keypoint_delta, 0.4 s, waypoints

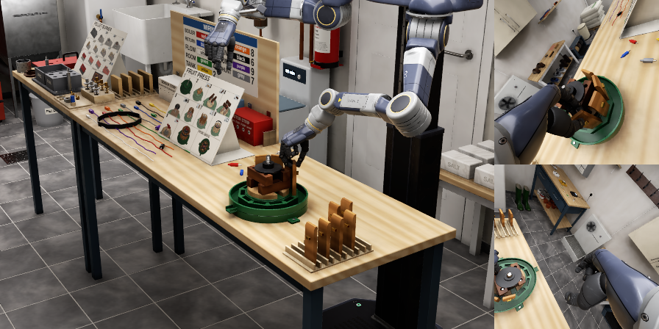R -75 546 2167, 0 100 0, -45 0 -89, 28, tips 15 17 125, 15 77 125, 6 44 74, -10 40 66, -21 39 60. L 139 829 2090, 0 100 4, 99 0 -13, 7, tips 15 -36 124, 24 -58 125, 6 -57 125, -10 -43 55, -22 -42 51. Base. Camera 979, 0 37 93, 100 1 0

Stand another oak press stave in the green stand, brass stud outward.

R500500500498500496502500504t500500500i500500500m500500500r500500500l500500500 L501509511492499490505499488t500485495i499507498m500509496r500500500l500500500 B500500500
